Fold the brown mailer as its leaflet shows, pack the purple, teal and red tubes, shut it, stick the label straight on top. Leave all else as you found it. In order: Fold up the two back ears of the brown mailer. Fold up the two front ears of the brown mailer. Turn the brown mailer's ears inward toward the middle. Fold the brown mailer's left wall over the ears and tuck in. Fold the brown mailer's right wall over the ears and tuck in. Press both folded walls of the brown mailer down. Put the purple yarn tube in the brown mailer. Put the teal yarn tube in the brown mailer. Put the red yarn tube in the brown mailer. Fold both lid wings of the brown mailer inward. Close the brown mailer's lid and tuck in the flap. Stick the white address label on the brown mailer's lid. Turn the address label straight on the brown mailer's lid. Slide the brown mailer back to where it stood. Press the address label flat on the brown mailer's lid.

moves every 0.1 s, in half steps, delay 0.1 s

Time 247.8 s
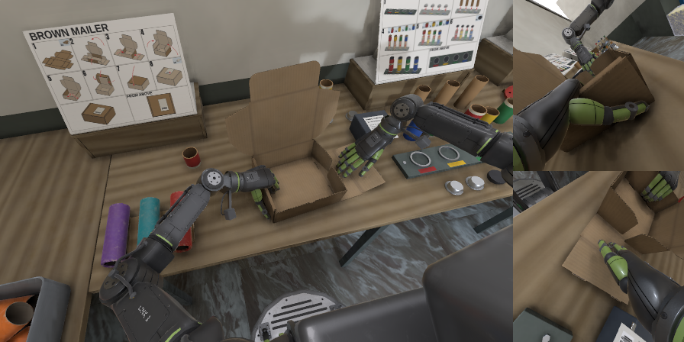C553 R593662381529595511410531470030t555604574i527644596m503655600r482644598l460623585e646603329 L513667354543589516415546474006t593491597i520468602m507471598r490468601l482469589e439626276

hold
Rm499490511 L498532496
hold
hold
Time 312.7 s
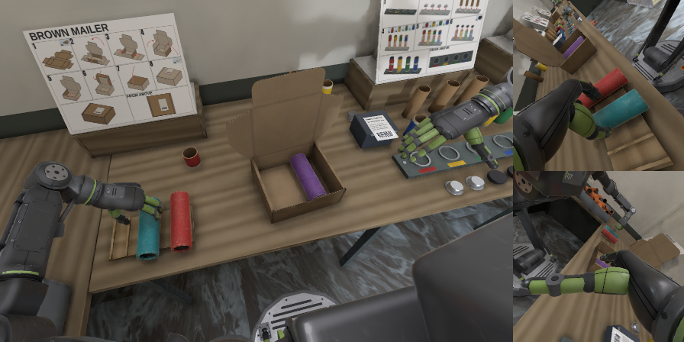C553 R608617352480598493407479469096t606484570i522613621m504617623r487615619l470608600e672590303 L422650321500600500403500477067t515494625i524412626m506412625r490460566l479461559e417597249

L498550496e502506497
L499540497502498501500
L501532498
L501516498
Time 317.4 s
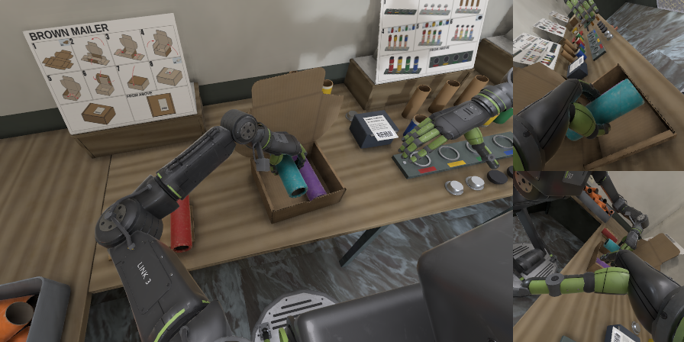C553 R608617353480598493407479469096t606484570i522613621m504617623r487615619l470608600e672589302 L523639357509600503406510468049t515486624i523422626m506422625r490457556l478459551e443604296

L501502498501500498500
hold
hold
hold
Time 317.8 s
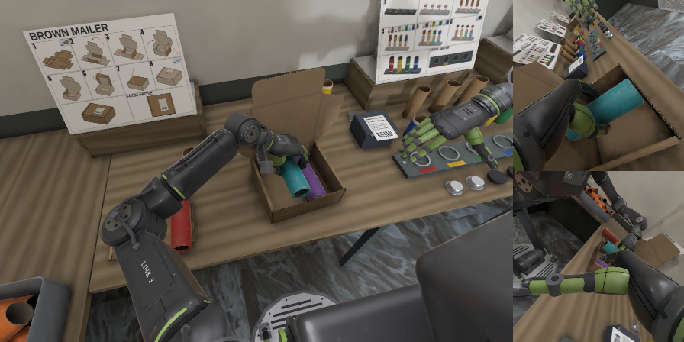C553 R608617353480598493407479469096t606484570i522613621m504617623r487615619l470608600e672589302 L524640357510599503406510469049t515486624i523422626m506422625r490457556l478459551e443604297

hold
L497496498
hold
L497498498
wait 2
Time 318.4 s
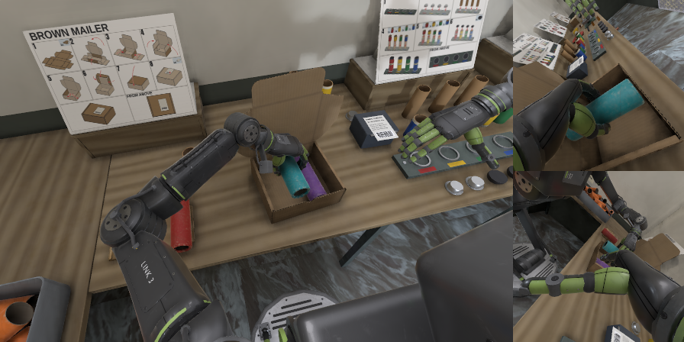C553 R608617353480598493407479469096t606484570i522613621m504617623r487615619l470608600e672589302 L523640357510599503406510469049t515486624i523422626m506422625r490457556l478459551e443604296

L499526502
L499554504
L501564506
L501562506
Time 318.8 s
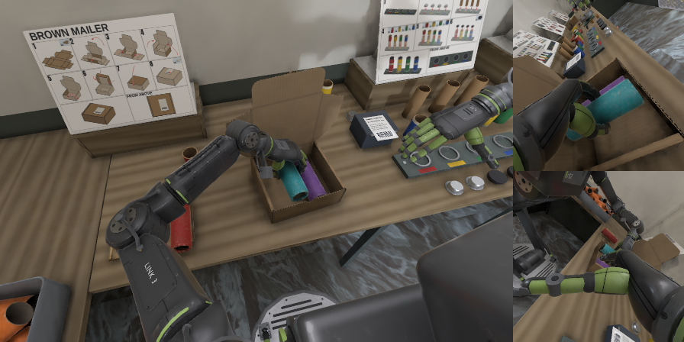C553 R608617353480598493407479469096t606484570i522613621m504617623r487615619l470608600e672589302 L524649358510599503406510468049t515486624i523422626m506422625r490457556l478459551e445609296

L502556501
L504546501
L514532504
L520522506e519506515
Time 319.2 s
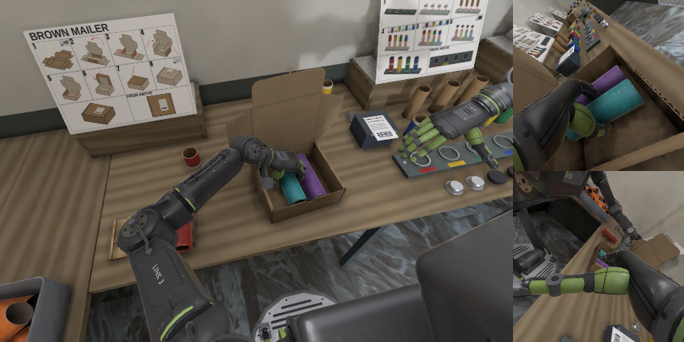C553 R608617352480598493407479469096t606484570i522613621m504617623r487615619l470608600e672589302 L526660360510599503406510469049t515486624i523422626m506422625r490457556l478459551e447614296

L517510504t500479496i500510498
hold
hold
L498498496
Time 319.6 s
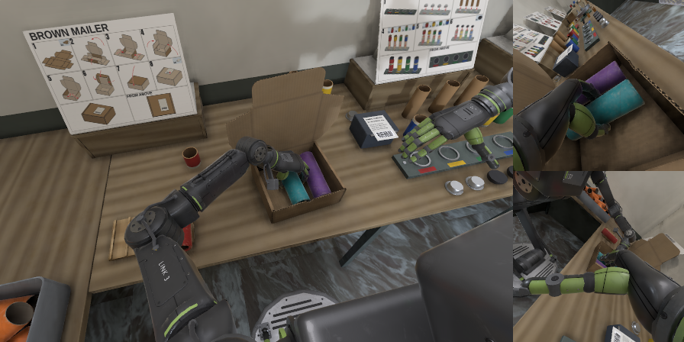C553 R608617353480598493407479469096t606484570i522613621m504617623r487615619l470608600e672590302 L528661360510599503406510469049t514487624i524423625m506422625r490457556l478459551e449614297

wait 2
Lt500489499i500505500m500506499
Lt501500500i500501500m500501500
Lt500502500i500498500m500498500
Lt500504500i500496500m500496500
Lt500506500i500491500m500491500r500501502l500501501
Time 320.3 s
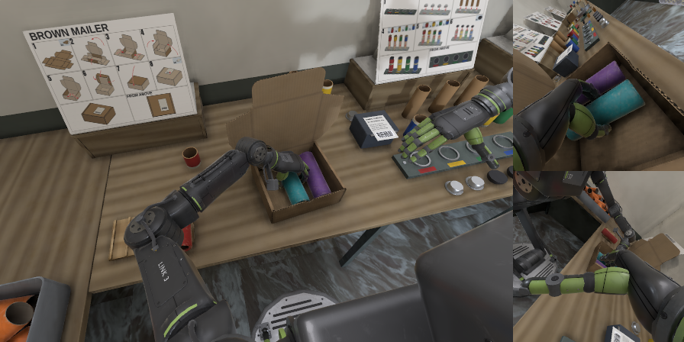C553 R608617353480598493407479469096t606484570i522613621m504617623r487615619l470608600e672590302 L528661360510599503406510469053t515489624i524421625m506421626r490457556l478459551e449614297

Lm500491500r500504504l501503503
Lt500502500m500492499r500501505l501502505
Li500499500m500498500r500501503
L497494498503502492500m500501500r499499504l500500502
